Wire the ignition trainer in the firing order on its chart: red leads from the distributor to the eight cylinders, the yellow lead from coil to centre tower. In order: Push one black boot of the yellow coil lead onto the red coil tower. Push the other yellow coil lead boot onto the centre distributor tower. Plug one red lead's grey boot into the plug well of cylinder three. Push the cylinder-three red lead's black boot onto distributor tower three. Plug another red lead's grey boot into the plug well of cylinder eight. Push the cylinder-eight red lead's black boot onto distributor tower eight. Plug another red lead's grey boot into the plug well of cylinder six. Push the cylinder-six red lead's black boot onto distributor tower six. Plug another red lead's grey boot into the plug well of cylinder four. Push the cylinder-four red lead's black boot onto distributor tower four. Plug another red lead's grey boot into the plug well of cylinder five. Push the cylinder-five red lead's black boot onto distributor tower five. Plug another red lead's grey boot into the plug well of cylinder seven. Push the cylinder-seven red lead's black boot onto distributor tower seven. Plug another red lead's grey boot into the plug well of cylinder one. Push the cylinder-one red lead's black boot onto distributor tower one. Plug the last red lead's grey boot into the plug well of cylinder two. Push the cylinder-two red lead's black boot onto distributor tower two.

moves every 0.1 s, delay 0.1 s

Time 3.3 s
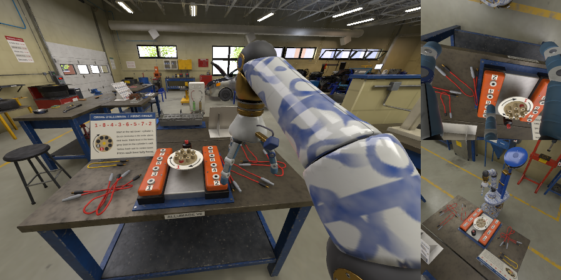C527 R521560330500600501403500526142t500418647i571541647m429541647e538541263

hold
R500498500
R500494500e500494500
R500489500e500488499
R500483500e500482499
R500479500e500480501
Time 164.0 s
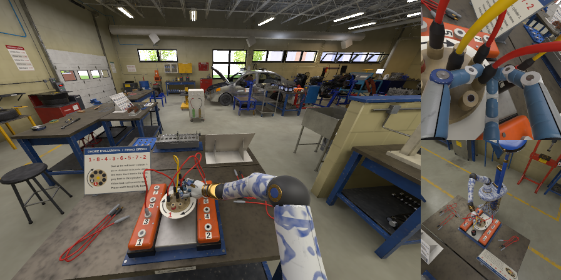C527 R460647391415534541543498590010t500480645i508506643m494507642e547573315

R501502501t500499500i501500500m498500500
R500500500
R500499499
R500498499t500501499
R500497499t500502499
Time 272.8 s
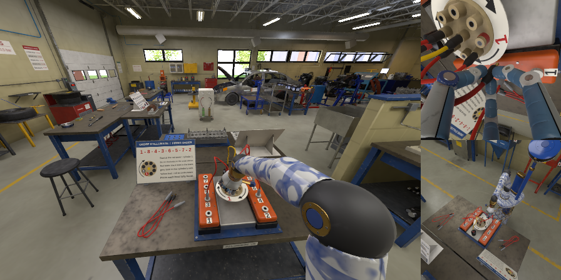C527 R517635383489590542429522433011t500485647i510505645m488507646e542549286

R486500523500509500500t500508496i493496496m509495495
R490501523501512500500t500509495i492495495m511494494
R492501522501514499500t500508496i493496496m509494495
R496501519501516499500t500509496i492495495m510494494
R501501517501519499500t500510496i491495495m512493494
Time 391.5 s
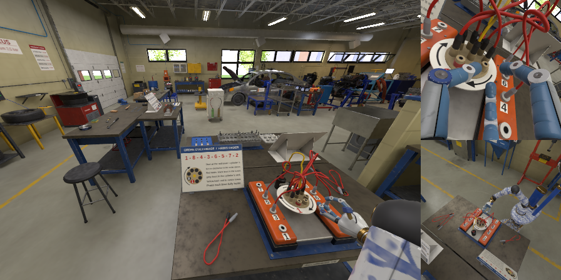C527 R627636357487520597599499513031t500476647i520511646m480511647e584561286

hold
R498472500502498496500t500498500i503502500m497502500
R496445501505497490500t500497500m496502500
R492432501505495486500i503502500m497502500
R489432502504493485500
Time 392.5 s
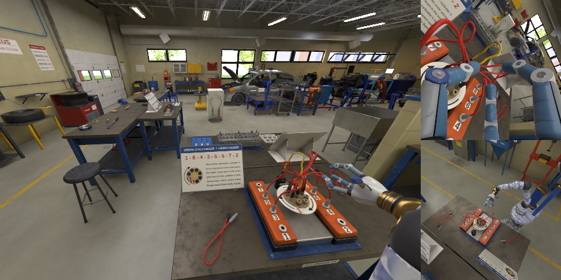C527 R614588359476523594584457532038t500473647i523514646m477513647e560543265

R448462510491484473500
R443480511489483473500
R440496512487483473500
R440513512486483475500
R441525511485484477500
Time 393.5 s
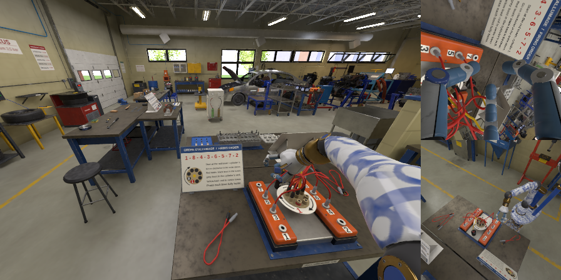C527 R561597368474579556502443582038t500473647i523514646m477514647e547540259

R462556507488484485500
R465557506489484486500
R467559506489484486500
R469560506489485487500
R470561506490485487500
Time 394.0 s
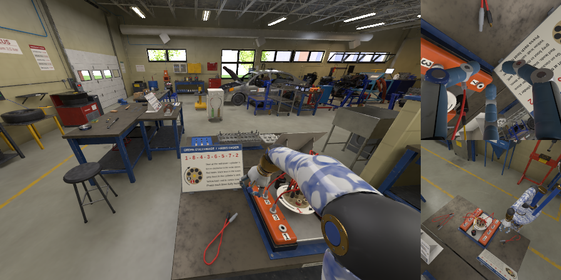C527 R541630371486595528461469587038t500473647i523514646m477514647e544546280

R473561505492485488500
R475562504492485488500
R478564504492486489500e477528542
R481561503493488491500e476530538
R489539502496493494500
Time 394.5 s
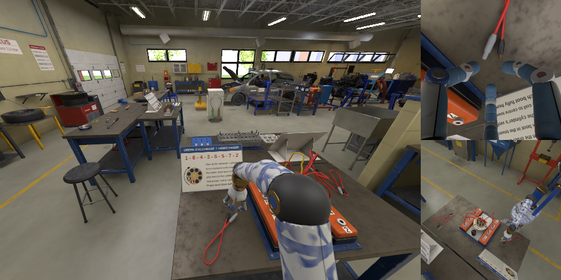C527 R528664374502599510435493576038t500473647i523514646m477514647e534559301

R496514500
R501500499500500500500
hold
hold
R506512498498498503500
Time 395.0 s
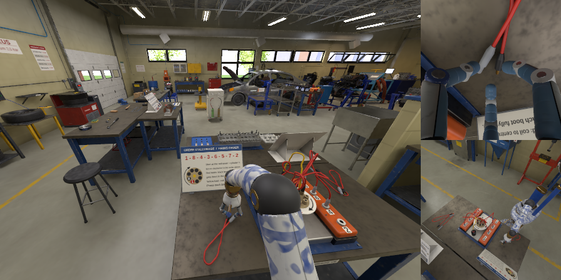C527 R526670374505600508432498573038t500473647i523514646m477514647e532561303

R510523496496496505500
R509525498496497504500
R504519500498499502500
R502512501
R504508503
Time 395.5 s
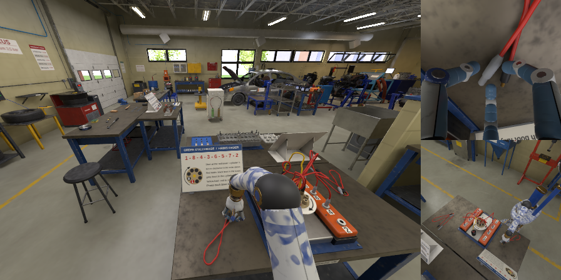C527 R529680373500600503429498571038t500473647i523514646m477514647e537566309

R505507504
R504507505
R502506504
R500506504
hold
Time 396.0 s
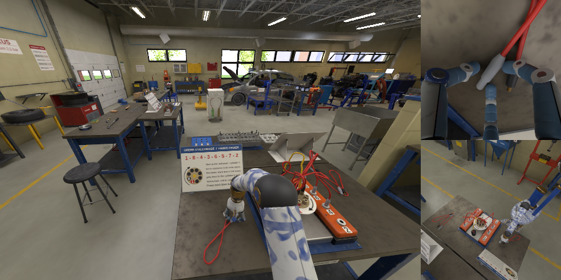C527 R531684375499600503429498571038t500473647i524513646m477514647e537569312

hold
R500501501
Ri500501501
hold
Ri499502501
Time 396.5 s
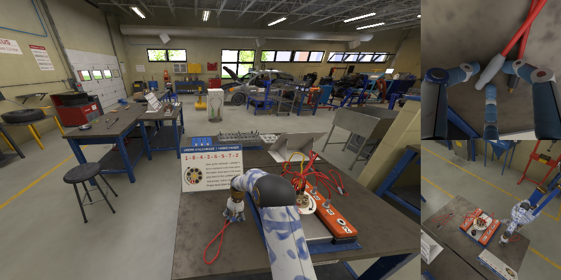C527 R531684375499600503429498571038t500473647i524512646m477514647e537569312

R498500499
R496499497500501501500
R495499496499501501500i500502500
R495498495499501501500
R496498497i501500500
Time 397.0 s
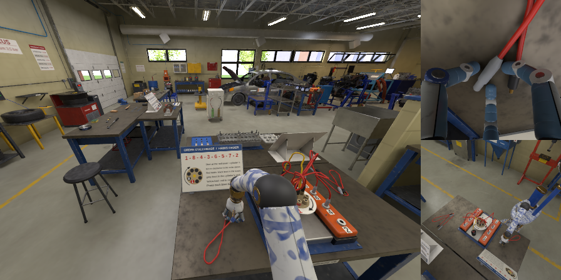C527 R529684374498600502430497571038t500473647i522514647m477514647e537569311

R498499498500501500500
hold
R500500500
Rt500501500i499498500m501499500
Rt500507500i494496500m506496500
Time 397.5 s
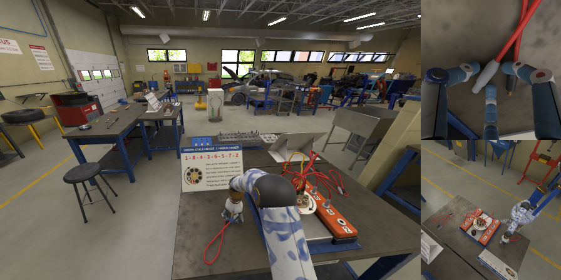C527 R528683374498600502431497572038t500473647i523514647m477514647e536568311

Rt500512500i489493500m510494500
R500501500t500512500i489494500m511494500
Rt500504498i494496497m506497497
R500502500t500512493i484490489m515491490
Rt500521487i474484480m524485481
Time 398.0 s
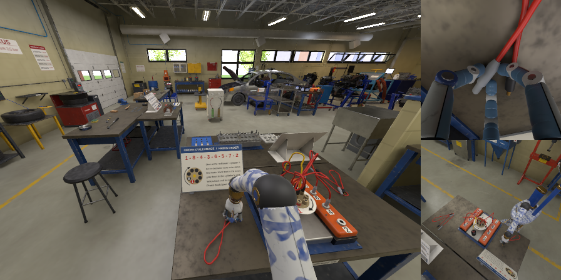C527 R528684374498600502431497572019t500481647i514509647m486509646e536569311

R500502500t500524485i474483479m525484480
Rt500524486i481485484m519486485
hold
hold
R501486497501500500500t500522488
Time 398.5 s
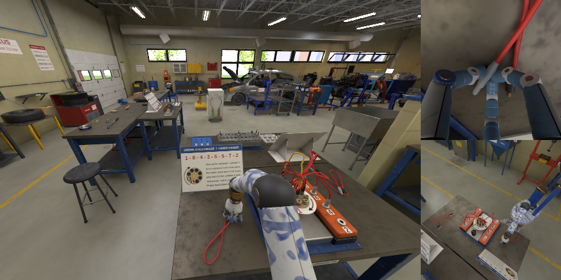C527 R528684374498600502431497572005t500484645i505506641m494506641e536569311

R501470494502500500500
R501456489504501500500
R501448486506503500500
R502443487508505501500
R502441490509508502500
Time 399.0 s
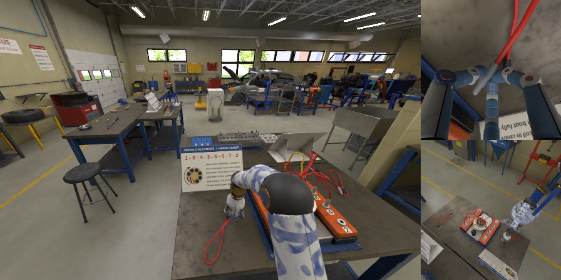C527 R529665369498599510433491573005t500484645i505506641m494506641e538554295

R502440495510512503500
R501441499512515504500
R501441504513517505500
R501441508513519507500
R501442513512521509500
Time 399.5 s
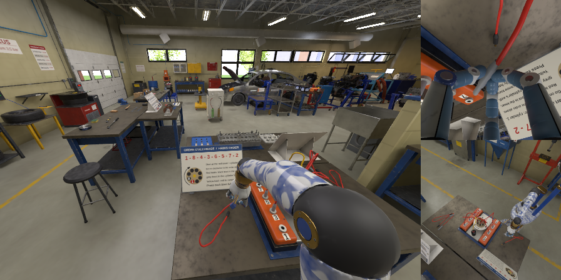C527 R529637368497595530451473583005t500484645i505506641m494506641e539544276

R502445515512522511500
R502450517513524514500
R502456517515525518500
R502464515515524521500
R502470514515522523500
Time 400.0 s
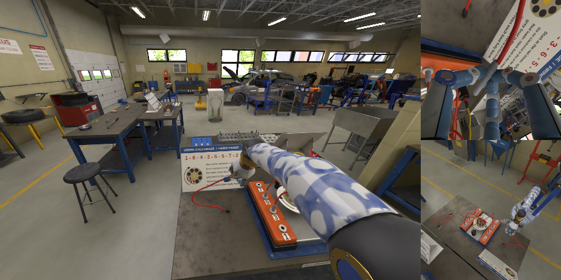C527 R530607377493583556502444583005t500484645i505506641m494506641e541541262

R502475512515522524500
R503478511515522525500
R503481510514521526500
R502483509514520526500
R502485509514521526500
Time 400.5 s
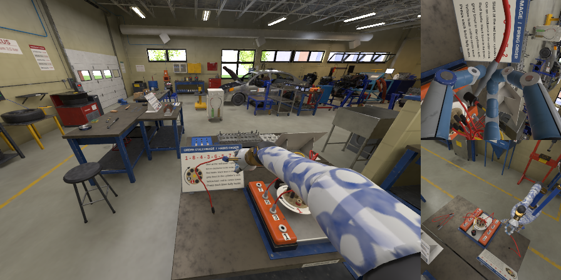C527 R531594384487560579558440555005t500484645i506505641m495506641e542540255

R502487508514521526500
R501490507514521526500
R501491506514521525500
R501493505514522524500
R502496505515524522500
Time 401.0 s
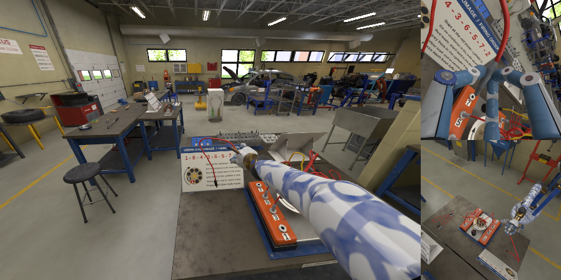C527 R533588389498534594594469514005t500484645i506505641m495506641e541539254

R502501504515526519500
R503506503514528516500
R503512501512531511500
R503519500509534507500
R504529499506535503500
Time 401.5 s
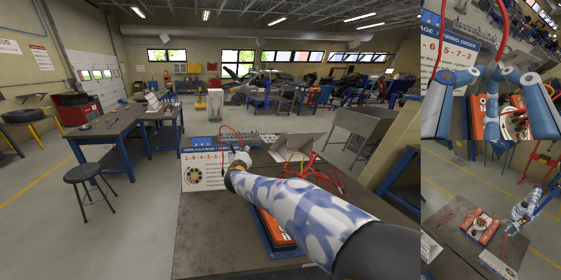C527 R536590390538516591592500461005t500484645i506505641m495506641e535542269

R505537499503535500500
R505546499500532497500
R504550499497526496500
R503534499497515497500
R501513500499506499500
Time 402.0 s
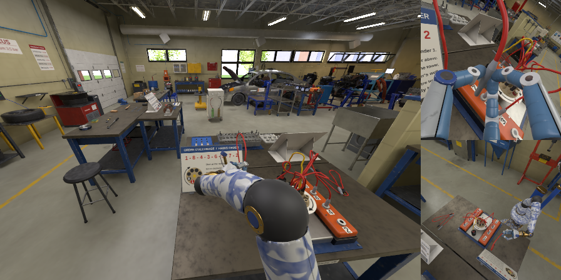C527 R540611388580514559559500420005t500484645i506505641m495506641e522556294

hold
Rt500522487i481488485
hold
hold
hold
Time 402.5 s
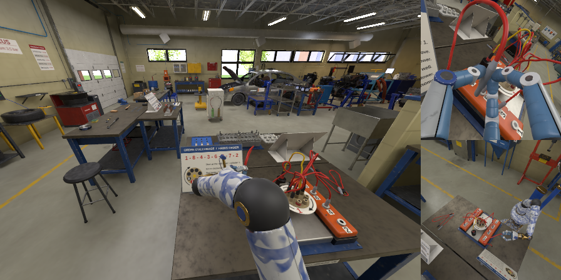C527 R540613388581514557557499418005t500484645i506505641m495506641e522557295

R501499501
hold
hold
R500499500
hold
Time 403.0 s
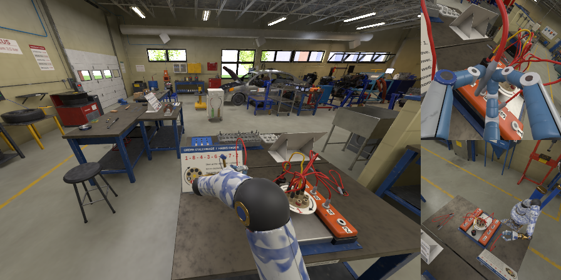C527 R540613388581514557557499418005t500484645i506505641m495506641e522557295

hold
hold
hold
hold
hold
